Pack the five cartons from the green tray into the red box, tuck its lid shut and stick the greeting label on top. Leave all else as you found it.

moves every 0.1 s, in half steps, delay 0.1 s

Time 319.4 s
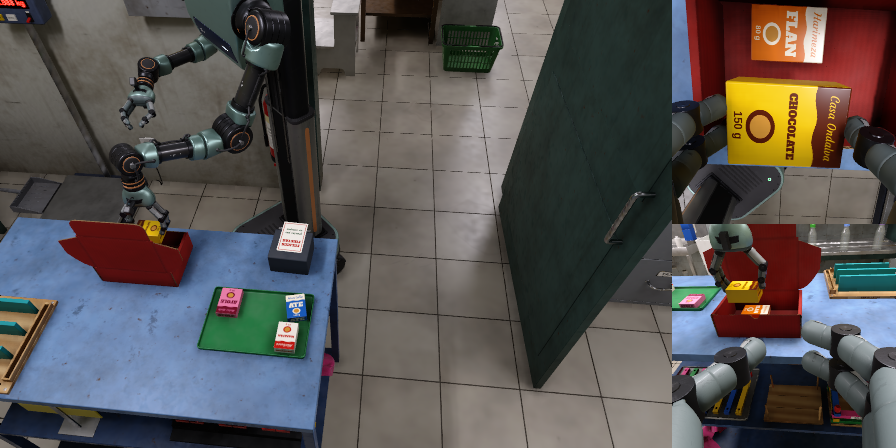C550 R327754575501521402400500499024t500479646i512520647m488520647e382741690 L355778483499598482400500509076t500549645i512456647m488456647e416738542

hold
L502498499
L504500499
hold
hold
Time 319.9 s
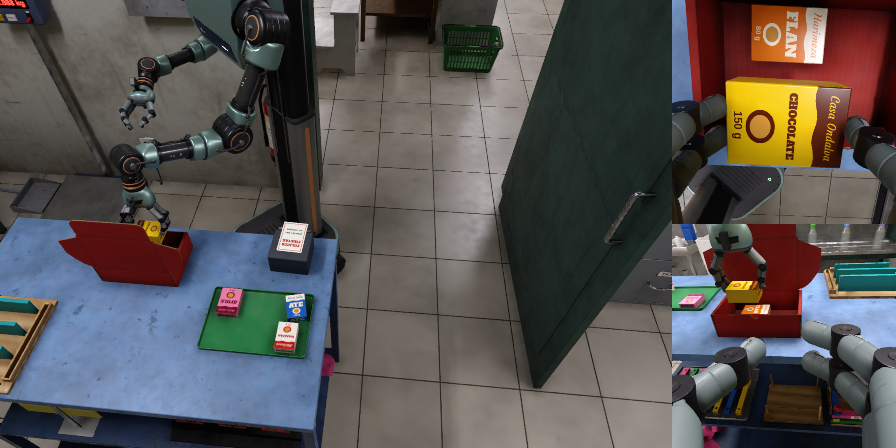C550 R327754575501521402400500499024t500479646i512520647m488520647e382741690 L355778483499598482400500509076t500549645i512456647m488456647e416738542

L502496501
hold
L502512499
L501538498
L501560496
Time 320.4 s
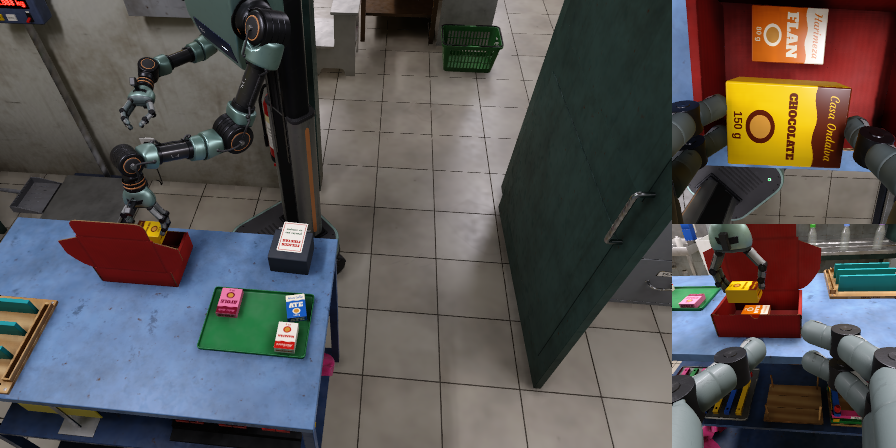C550 R327754575501521402400500499024t500479646i512520647m488520647e382741690 L355779483498598482400500509076t500549645i512456647m488456647e417738542

L503570495
L503570495
L501558498
L500546500
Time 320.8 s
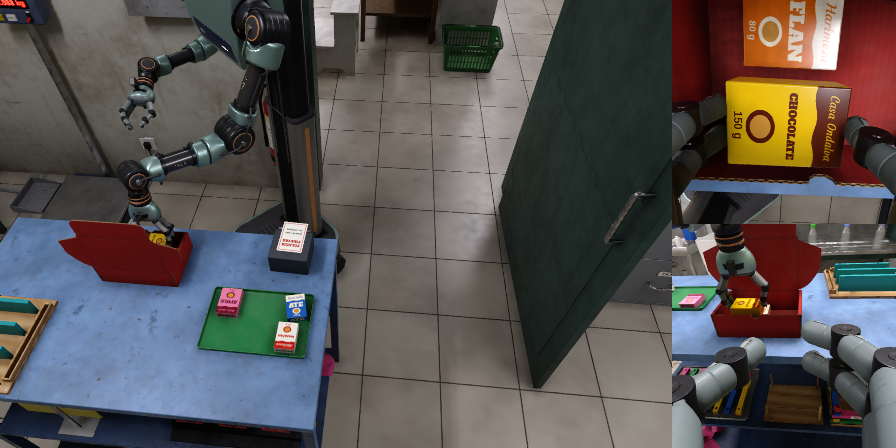C550 R327754575501521402400500499024t500479646i512520647m488520647e382741690 L355793482499598483400501509076t500549645i512456647m488456647e418738542

L501540502
L502528501t500496500i500503500m500503500
L502512501t500501500i500501500m500500501
Lt500502500i500498500m500498500
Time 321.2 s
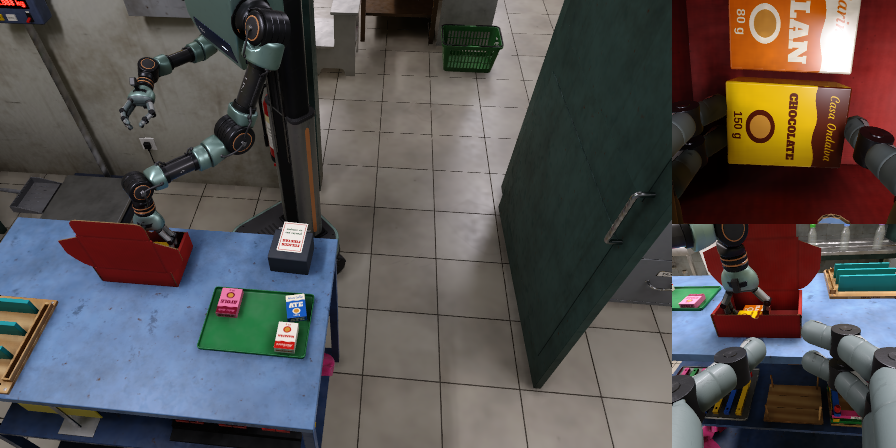C550 R327754575501521402400500499024t500479646i512520647m488520647e382741690 L355802482499598483400500509076t500549645i512456647m488456647e418738541

Lt500503500i500497500m500497500
Lt500503500i500496500m500496500
Li500496500m500496500
Lt500501500
Lt500499500i500498500
hold
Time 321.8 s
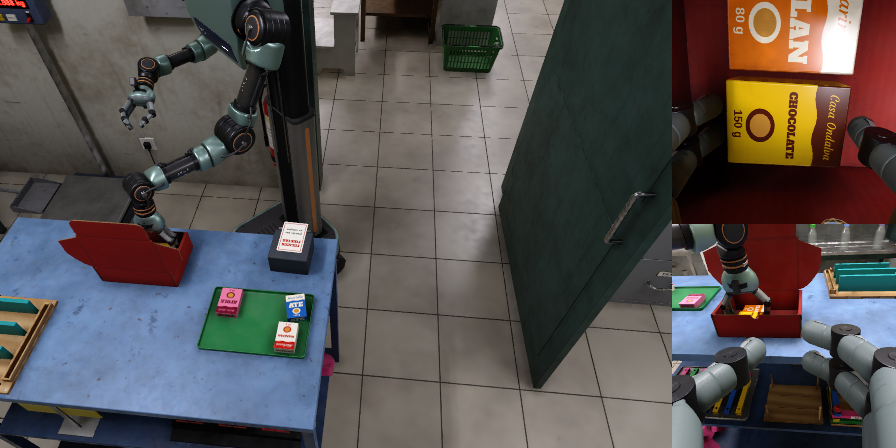C550 R327754575501521402400500499024t500479646i512520647m488520647e382741690 L355802482499598482400500509085t500552645i512450647m488450647e418738541

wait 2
L501466502
L504432501t500495500i500504499m500503499
L515408500t500494500m500504499
L534410496i500505500m500504500
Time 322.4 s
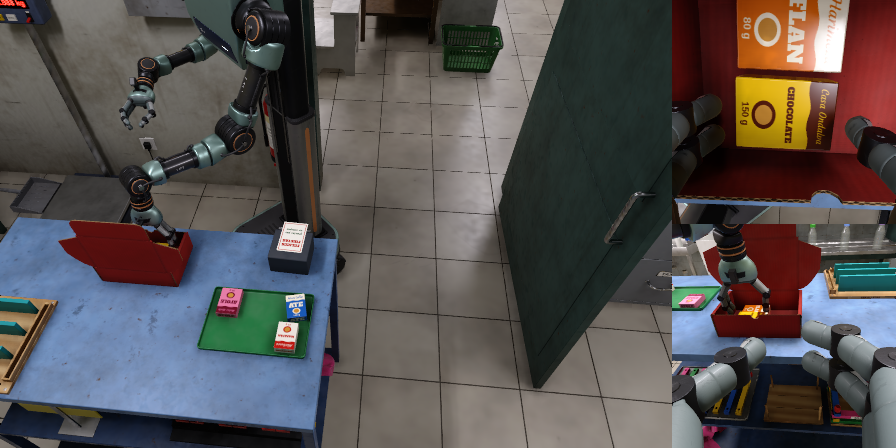C550 R327754575501521402400500499024t500479646i512520647m488520647e382741690 L355794482498598482400500509081t500550645i512452646m488452647e418738542

L565434479498496501500i500506500m500505500
L595468460496494499500m500505500
L609490452496494499500t500498500i500503500
L610494448496494499500t500497500
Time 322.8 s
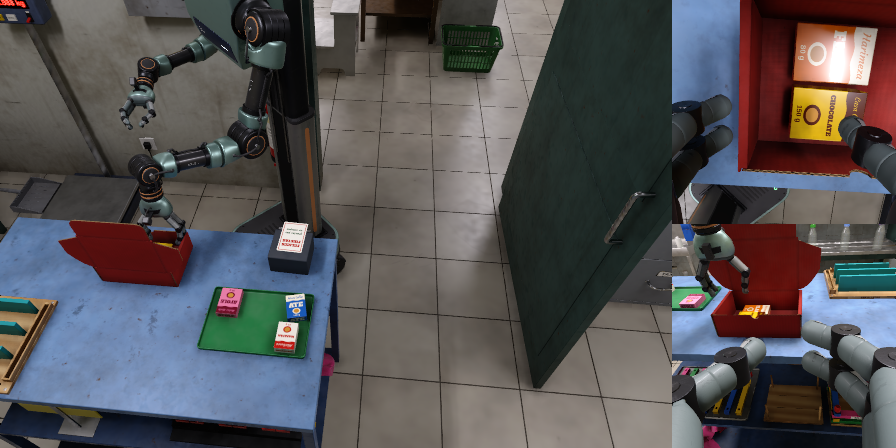C550 R327754575501521402400500499024t500479646i512520647m488520647e382741690 L370782476499598480400500506072t500546645i512458646m488457646e428741539

L609494450496494501500t500500501i500501500m500502500
L609492450496494501500t500496500i500504500m500504500
L607492453498494501500t500499500i500500501m500501500
L609494452502494499500t500496499i500502500m500502500
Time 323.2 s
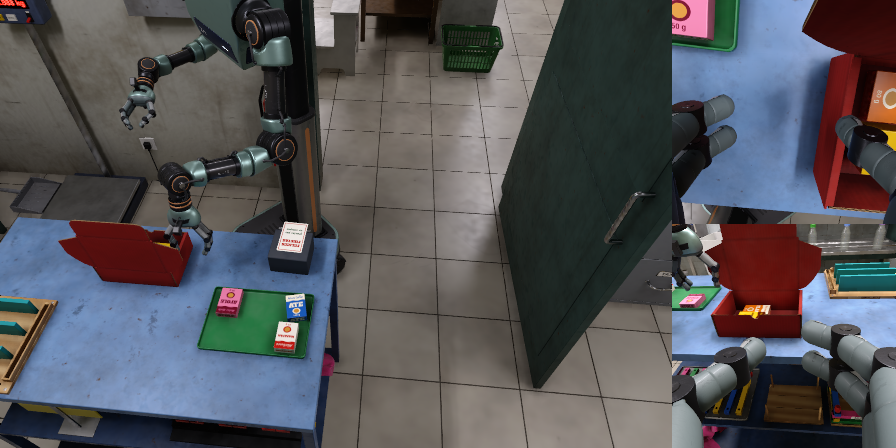C550 R327754575501521402400500499024t500479646i512520647m488520647e382741690 L392781466499597477400500502066t500543646i512460646m488460646e450740529

L609498452504494499500t500499500i500498500m500498500
L610500450506494500500i500499500
L607502453509494502500t500501500
L608502455511492501500
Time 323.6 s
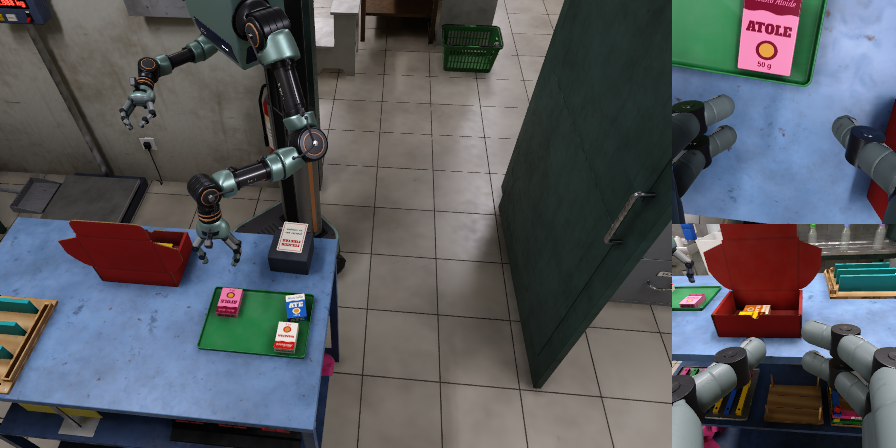C550 R328754575501521402400500499024t500479646i512520647m488520647e382741690 L414781456500598481400500498066t500542645i512459647m488459646e473729518

L608502455513492501500
L607502453513494501500
L611500452513494501500
L608502455511492501500
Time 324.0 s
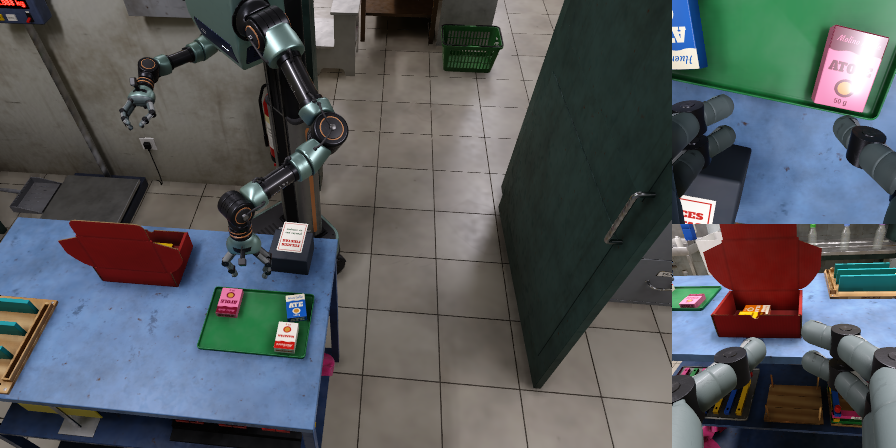C550 R328754575501521402400500499024t500479646i512520647m488520647e382741690 L436783446500599489400499493067t500543645i512459647m488459646e489713510

L612502454511492501500
L606502455511494501500
L589500462510494499500
L569500472508496500500
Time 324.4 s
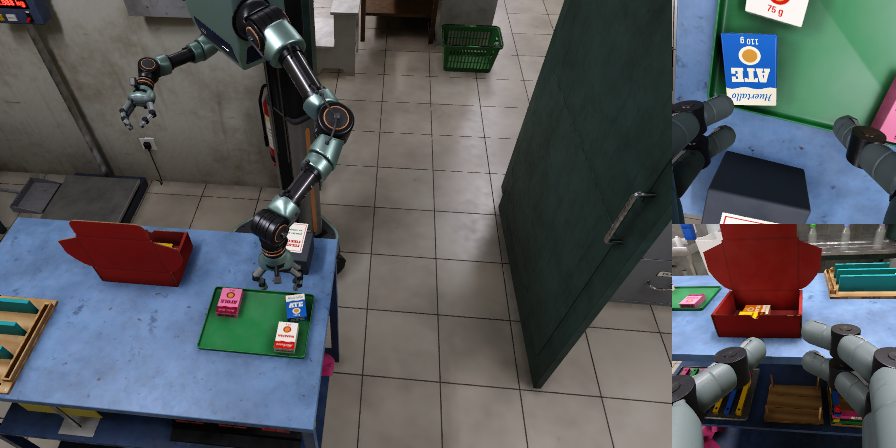C550 R328754575501521402400500499024t500479646i512520647m488520647e382741689 L459783436500600497401499488067t500543645i512459647m488459646e493703506

L536500488
L512498499
hold
hold
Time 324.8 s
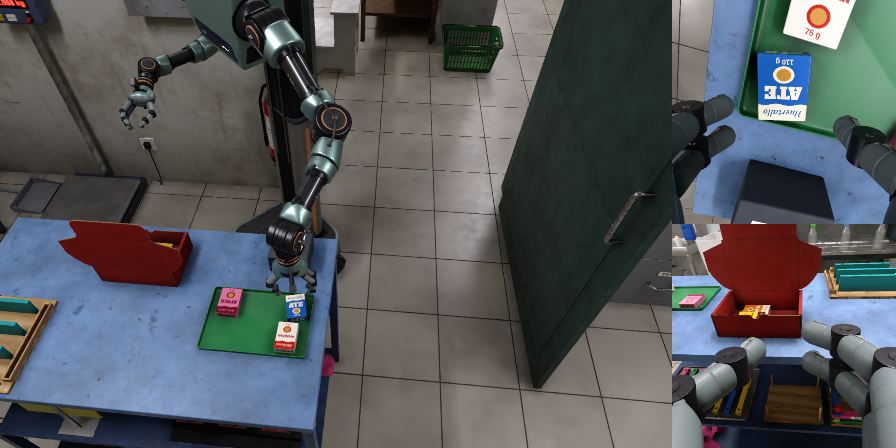C550 R328754575501521402400500499024t500479646i512520647m488520647e382741690 L465784433499600500401500487067t500543645i512459647m488459646e491703505

hold
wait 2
L499496502
hold
hold
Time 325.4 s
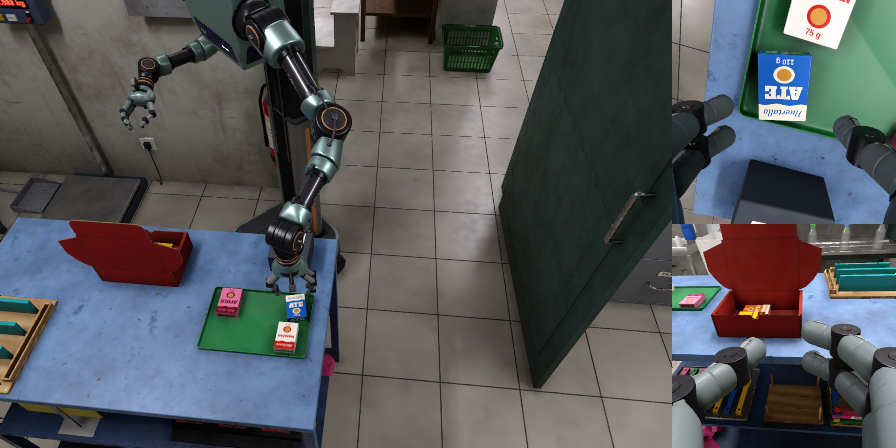C550 R328754575501521402400500499024t500479646i512520647m488520647e382741689 L465784433500600500401500487067t500543645i512459647m488459646e491703505

hold
L501522504
L501546504
L499562504500498500500
L499558502
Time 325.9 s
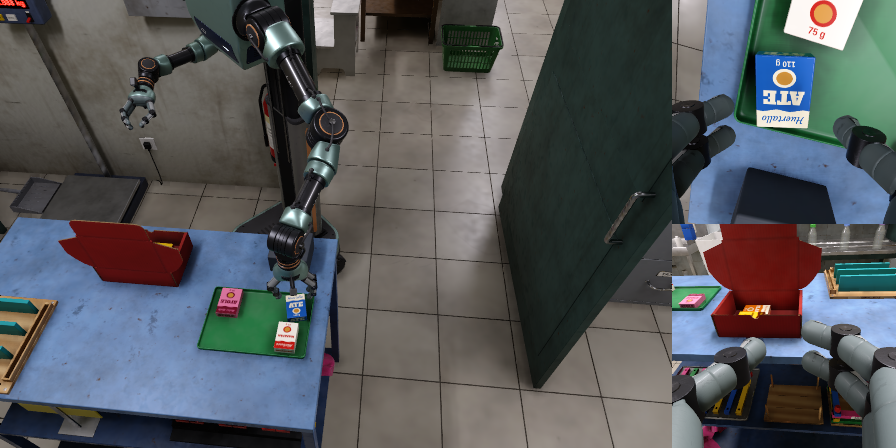C550 R328754575501521402400500499024t500479646i512520647m488520647e382741689 L465790433500600500401500487067t500543645i512459647m488459646e489706506

L499552502
L501546504t500496500i500504500m500504500
L501538504t500495500i500505500m500505500
L501534504t500495500i500505500m500505500
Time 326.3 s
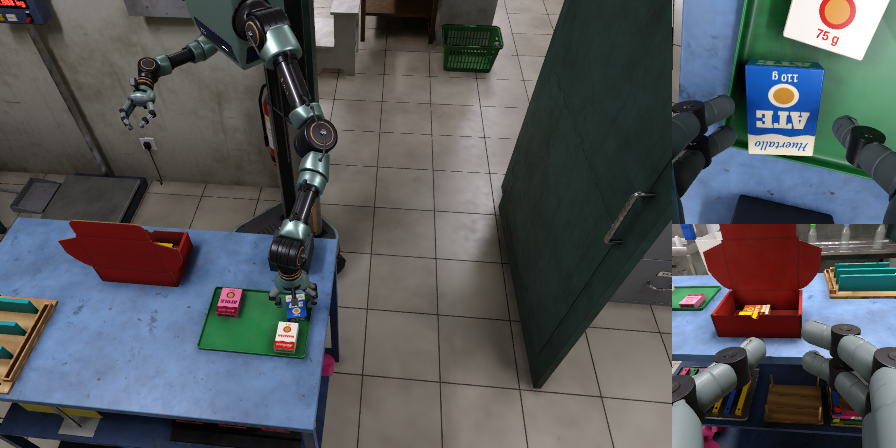C550 R328754575501521402400500499024t500479646i512520647m488520647e382741689 L465801433500600501401500486064t500541645i512460647m488460646e481714506

L501518502t500495500i500505500m500505500
Lt500495500i500505500m500505500
Lt500495500i500505500m500505500
Lt500500501i500505500m500505500
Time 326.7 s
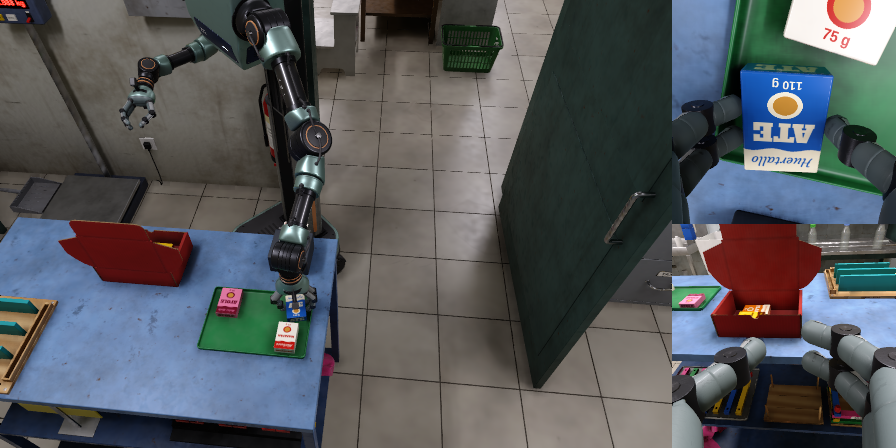C550 R328754575501521402400500499024t500479646i512520647m488520647e382741689 L465805433500600500401500486053t500535645i512465647m488465646e477716506

Lt500497500i500502500m500502500
Lt500493499i500504499m500503500
Lt500492498m500503499
Lt500491498i500505499m500505499
Li500506499
Lt500493499m500506499
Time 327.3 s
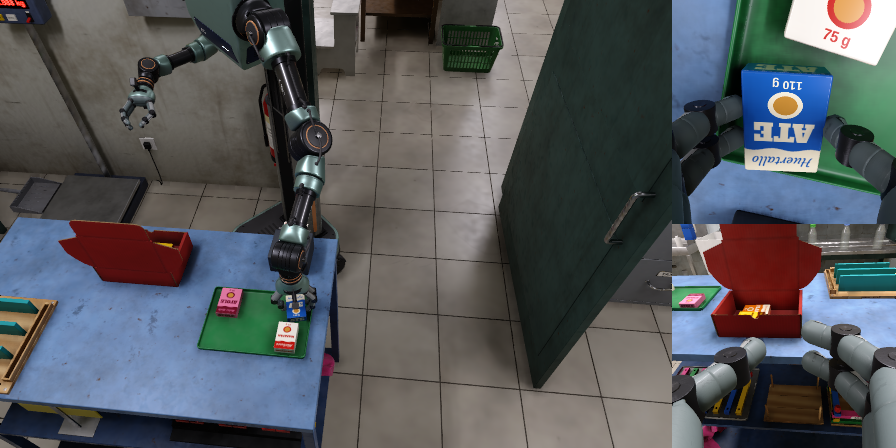C550 R328754575501521402400500499024t500479646i512520647m488520647e382741690 L465805433500600500401500486050t500534645i512466647m488466647e477716506

L501496504
hold
L501480502
L500450500
L488428508498500499500
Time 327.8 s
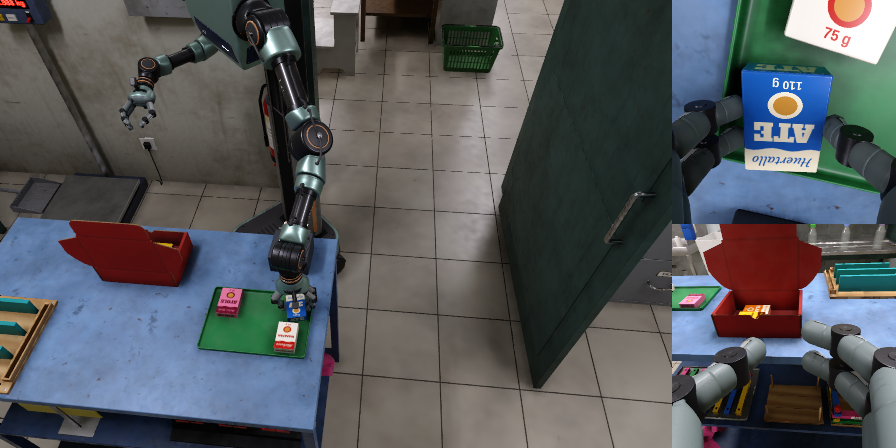C550 R328754575501521402400500499024t500479646i512520647m488520647e382741690 L465804433500600500401500486050t500534645i512467647m488467646e478716506

L462428521496502499500
L434442538496504499500
L410458549494506500500
L399472556492506500500
